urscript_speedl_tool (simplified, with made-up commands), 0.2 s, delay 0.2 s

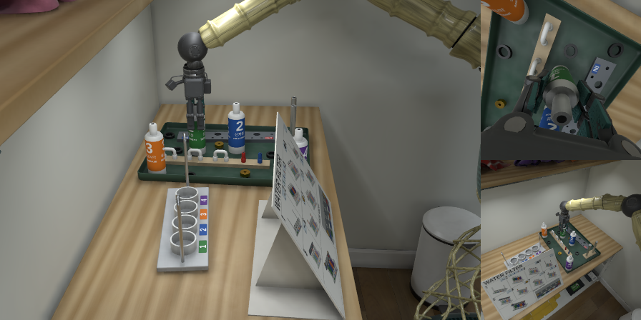R -139 640 1432, 0 100 0, -2 0 100, 50. Base. Camera 1557, 0 48 88, 100 0 0

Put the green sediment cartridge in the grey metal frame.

speedl(in_tool([-0.013, -0.056, -0.147, 0.01, 0.00, -0.02]), a=5)
rq_move(164)
set_base([0.000, 0.000, 0.00])
